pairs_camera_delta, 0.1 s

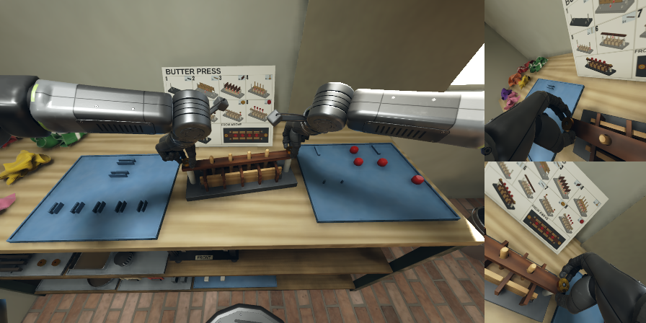R 150 -37 555, 2 70 71, -7 -71 70, 28, tips 15 25 125, 24 68 125, 6 68 125, -10 40 63, -22 39 58. L -163 -1 524, 3 69 72, 80 41 -43, 27, tips 15 -26 124, 24 -67 125, 6 -68 125, -9 -40 62, -22 -40 56. Base. Head 6 37. Camera 495, -2 -70 -72

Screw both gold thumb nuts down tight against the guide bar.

R: position x=+0 y=-1 z=+0 rotation rx=+0.1 ry=-16.0 rz=-15.8 grip=+1 thumb thumb_x=+0 thumb_y=+0 thumb_z=+0 index index_x=+0 index_y=+0 index_z=+0 middle middle_x=+0 middle_y=+0 middle_z=+0 ring ring_x=+0 ring_y=+0 ring_z=+2 little little_x=+0 little_y=+0 little_z=+1 | L: position x=+0 y=+0 z=+0 rotation rx=-0.9 ry=-16.0 rz=-15.8 grip=+1 thumb thumb_x=+0 thumb_y=-1 thumb_z=+0 index index_x=+0 index_y=-1 index_z=+0 middle middle_x=+0 middle_y=-1 middle_z=+0 ring ring_x=+0 ring_y=+0 ring_z=+1 little little_x=+0 little_y=+0 little_z=+2
